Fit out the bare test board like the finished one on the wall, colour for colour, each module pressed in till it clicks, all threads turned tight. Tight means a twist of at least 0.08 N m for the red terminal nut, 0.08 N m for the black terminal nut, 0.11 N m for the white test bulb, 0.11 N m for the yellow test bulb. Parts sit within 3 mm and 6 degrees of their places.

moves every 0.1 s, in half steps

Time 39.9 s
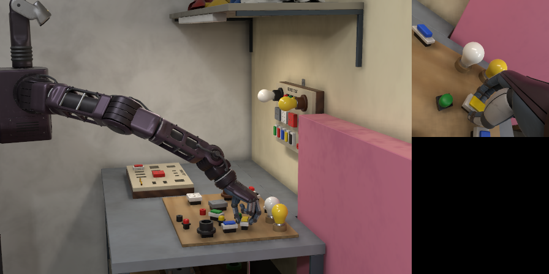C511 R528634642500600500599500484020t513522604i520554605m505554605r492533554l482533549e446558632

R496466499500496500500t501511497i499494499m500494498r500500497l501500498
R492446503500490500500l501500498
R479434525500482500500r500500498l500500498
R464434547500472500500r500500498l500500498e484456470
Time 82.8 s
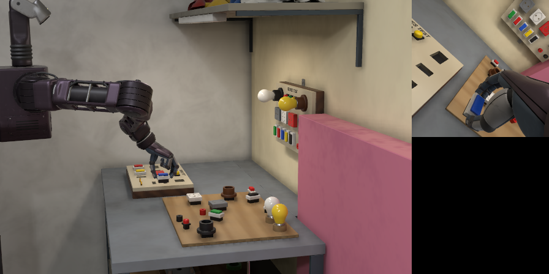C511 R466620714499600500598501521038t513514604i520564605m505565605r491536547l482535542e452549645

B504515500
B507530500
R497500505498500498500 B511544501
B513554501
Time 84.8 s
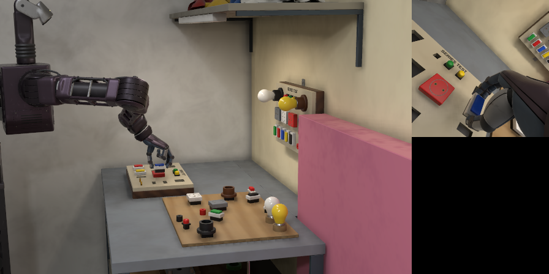C511 R459619750500600500598500521038t513514604i520564605m505565605r491536547l482535542e447549683

R478476531
R461482558e517456578
R448492580e515448623
R442498591500502500500e505444643
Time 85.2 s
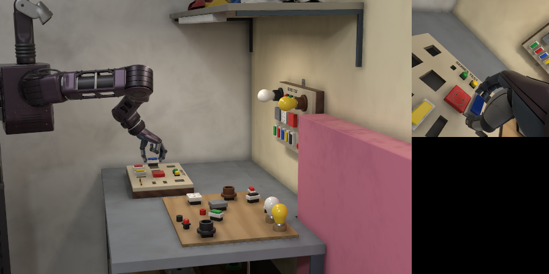C511 R451617762500600500598500521038t513514604i520564605m505565605r491536547l482535542e450542698

R440500591e489450643
R439502589e476456638
R443506582e470482621
R456520562
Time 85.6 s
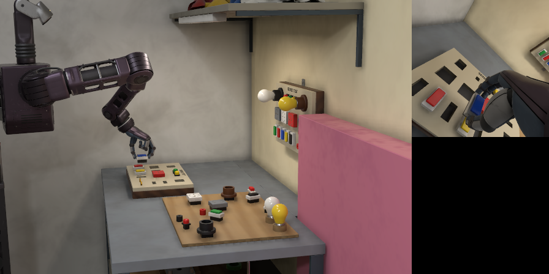C511 R440618780500600500598500520038t513514604i520564605m505565605r491536547l482535542e446534726

R475534538500500500500
R488526516
hold
hold
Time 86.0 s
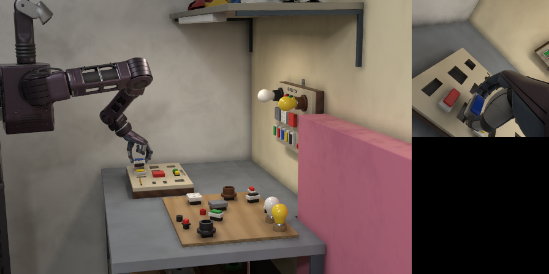C511 R438622783500600500598500520038t513514604i520564605m505565605r491536547l482535542e445538733

Rt500511498i499494499
hold
hold
R498498502
R499498504
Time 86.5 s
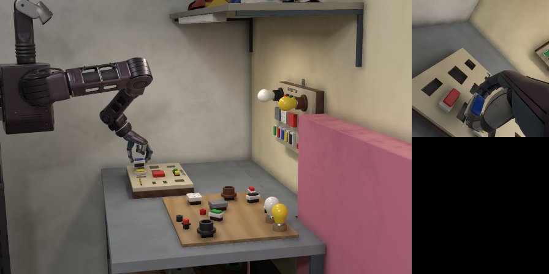C511 R438622783500600500598500520038t512514604i520564605m505565605r491536547l482535542e445538733

hold
hold
hold
R496514501488502498500
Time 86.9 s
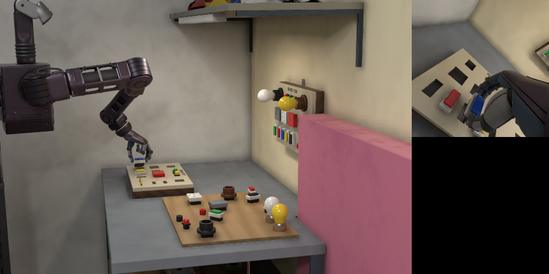C511 R438622784500600499598500520038t512514604i520564605m505565605r491536547l482535542e445538733

R496526503477504495500e478506549
R495528505479504495500e480504545
R497518505488502498500e487506526
R498510500e494506513
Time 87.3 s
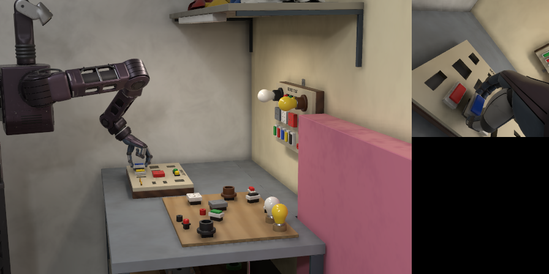C511 R438627784502599487598500518038t512514604i520564605m505565605r491536547l482535542e441540741

R498506500e499504504
R498504502e497504506
R498502502502500500500e502504498
R500502498514500502500e511504478
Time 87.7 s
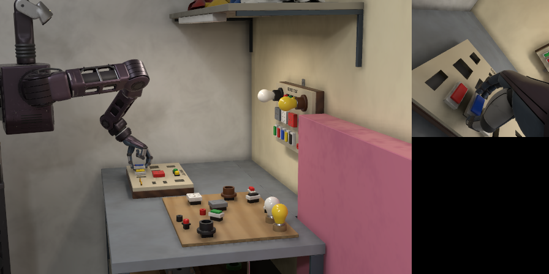C511 R438628784502599488598500518038t512514604i520564605m505565605r491536547l482535542e441540741

R499504492527500504500
R499508492521500503500
R499510494
R498508500
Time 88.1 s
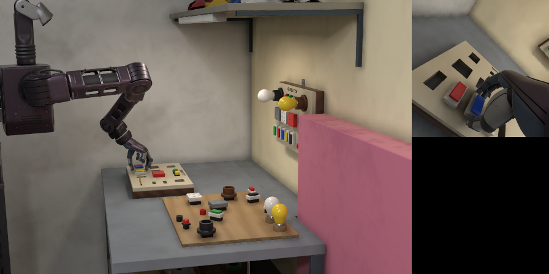C511 R438630783500600500598500518038t512514604i520564605m505565605r491536547l482535542e444543736

R496502503500500500500
R498500500
hold
Rt501509499i499495500m500497500
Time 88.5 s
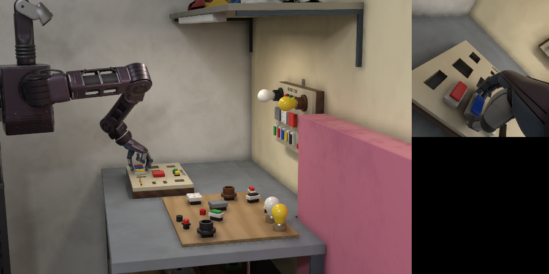C511 R438630783500600500598500518038t512514604i520564605m505565605r491536547l482535542e444543736

R498502500t500503500i500498500m500499500
Rt500499500i500501500m500501500
R498492500500498500500t500497500i500503500m500503500
R498482500500496500500t500497500i500504500m500504500
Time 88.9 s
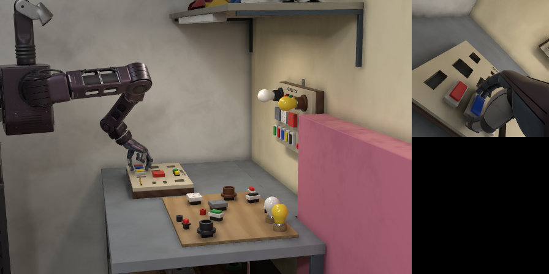C511 R438629783500600500598500519042t512512604i520567605m505567605r491536547l482535542e444543736

R498484500
R498492500t500498500m500501500r500500502l500499503
Rr500499503
Rr500498506l501498505
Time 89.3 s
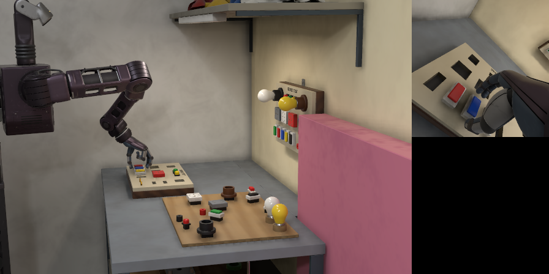C511 R438628783500600500598500520046t512510604i520569605m505569605r492535550l482534545e444541735

Rt500507500i500494500m500494500r500498507l501498505
Rt501503500i500499500m500498500
Rt501507499i500497499m500497499r500500501l500500501
Rt500504500i500495500m500495500r500500501l500500501
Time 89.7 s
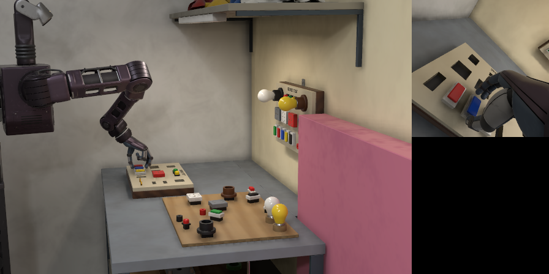C511 R438628783500600500598500520037t513516604i520565605m505565605r492533555l482533549e444541735

Ri500495500
Rt500503500i500496500m500496500
Rt500503500i500495500m500495500
Rt500504500
Rt500502500i500499500m500499500r500501499
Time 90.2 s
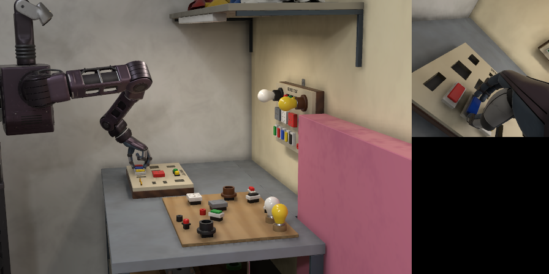C511 R438628783500600500598500520029t513518605i520560606m505560606r492534555l482532550e444541735

Rt501507499i500499500m500498499r500501498l500501499
Rt501510498i499497499m500496498r500500497l501500498
R498506500l501500498
R498514500t500511498i499494499m500494499r500500498l501500498
R496522499m500494499r500500498l501500498
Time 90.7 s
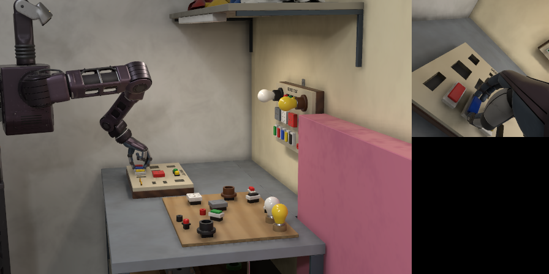C511 R438628783500600500598500520028t513519604i519560605m505559605r492534553l483533547e444542735

R494530497r500500498l500500498e497516510
R494534497r500500498l500500498e497518510
R494536497e499524506
Rt501510498r500500498l500501498
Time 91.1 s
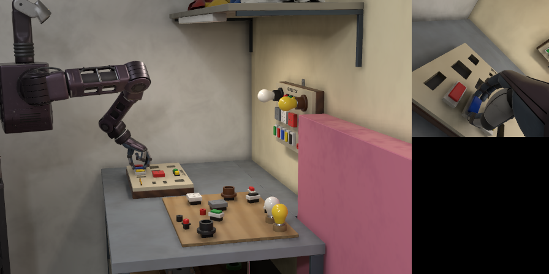C511 R437628783502600501598498519028t513520604i519560605m505560604r492534550l482533545e444542736

R495534497
R498524498
R498514500r500501498l500501499
R498508500
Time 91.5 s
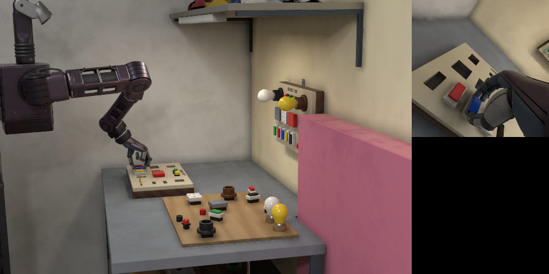C511 R438628783501600500598499520028t513519604i520560605m506560604r492534548l482534544e444542736

R498504500
R498504500
R498504500r500501499l500501499
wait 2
R498502500t500505499i500497499m500497499
R498500500t500501500i500501500m500499500r500499500l500499501
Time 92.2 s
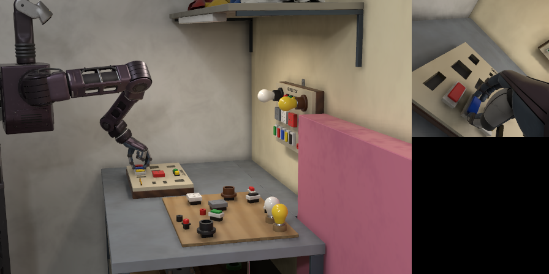C511 R438628783500600500598500520028t513519604i520560605m506559605r492535547l482535542e444541735

R498498500t500498500i500502500m500502500
R498492500t500496500i500504500m500504500
R499472496500504500500t500489500i500511500m500511500r500500502l500500501
R506454487500506500500t500482500i500518500m500519500r500499505l501499503e502462482
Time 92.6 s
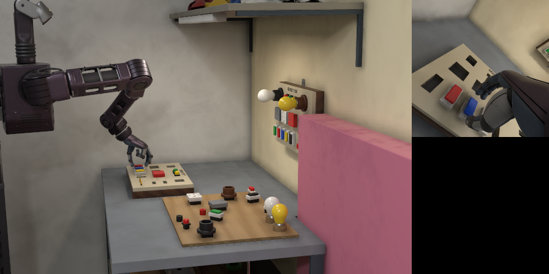C511 R438624782500600500598500518044t513511604i520568606m506568605r492534548l481535544e444540734

R523460459500510500500m500515500r500499504e510460456
R539476428500514500500l501498503e517472433
R550492410500518500500r499501503l500498503e521484416
R554498406500518498500l500499502e516488413
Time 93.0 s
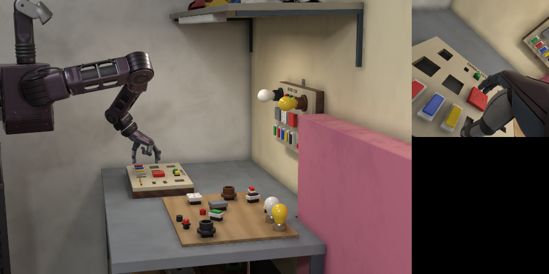C511 R447620767500600500600500508068t513499604i520580606m506579605r492534553l482532548e447533722

R552500406500518498500r500501503e512490410
R552500406500516500500r500500502l500500501e505490406
R552500406498516500500e501490405
R552500406498518500500
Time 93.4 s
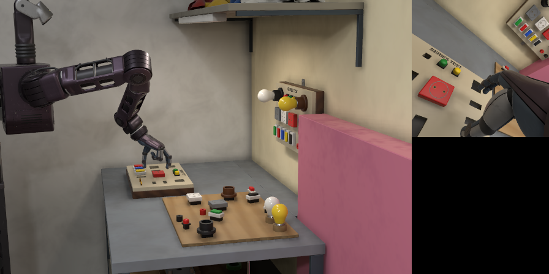C511 R458620747500600500600500496068t513499604i520580606m506579605r492534555l482532549e449531702

R552498408500518500500l500501501e489512392
R552498408500516498500e482526383
R552500406500516498500e474536380
R552500406498518498500e464548384
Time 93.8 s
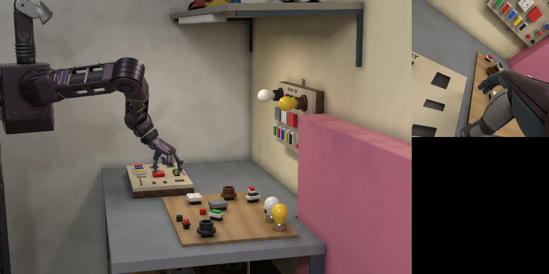C511 R469620728500600501599500484068t513499604i520580606m506579605r491534555l482533550e445536679

R554498406498518500500e457542395
R554498406500518500500e456534413
R552498406500518498500e456532425
R552500406500516498500e457528437
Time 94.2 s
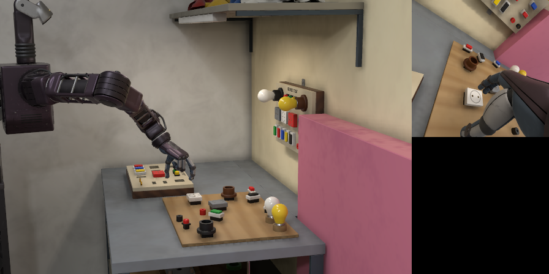C511 R480620708500600500596500471068t513499604i520580606m506579605r491534555l482533550e436543660

R552500406500516498500e461522449
R552498408500516500500e468518460
R554498408500518500500e474512471
R552498406500518498500
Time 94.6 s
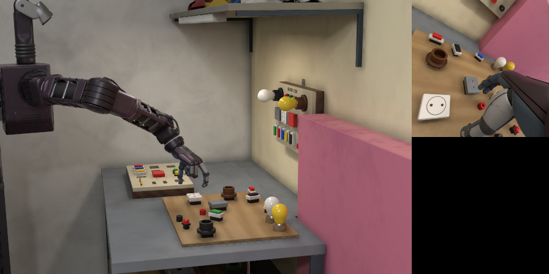C511 R492620688500600501592501460068t513499604i520580606m506579605r491534555l482533550e429547652

R552498408498518498500
R552500408498516500500
R552506410500516500500
R547514417500518498500
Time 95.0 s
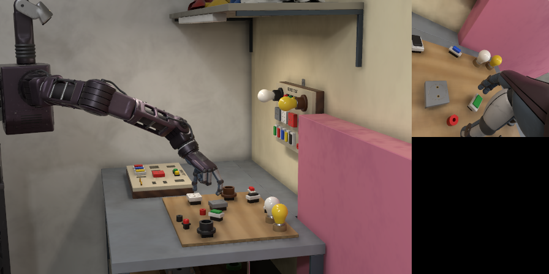C511 R502621669499600500586501450068t513499604i520580606m506579605r491534555l482533550e428548650

R538522434500516498500
R526526456498512498500
R513518478
hold
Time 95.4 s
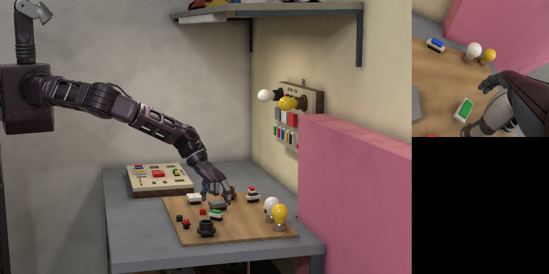C511 R508625660500600500583500444068t513499604i520580606m506580605r491534555l482533550e430550653

hold
hold
hold
hold
R497500505
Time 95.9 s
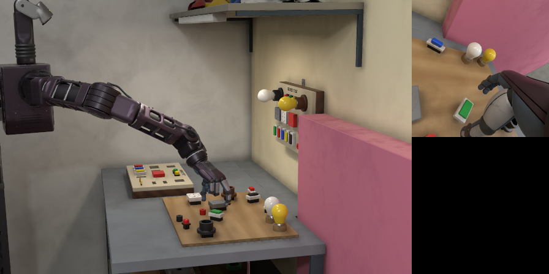C511 R507625661500600500583500444068t513499604i520580606m506580605r491534555l482533550e430551653

hold
hold
hold
R500512502502500500500t500506500i500496500m500495500
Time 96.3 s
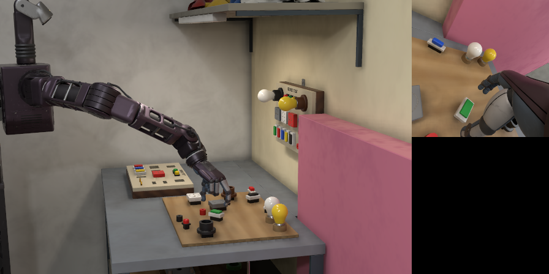C511 R507626661500600500583500444068t513499604i520580606m506579605r491534555l482533550e430551653

R502528502
R502534502500502500500t500506500i500496500m500495500
R500534502t500506500i500496500m500495500
R498526502t500506500i500496500m500495500
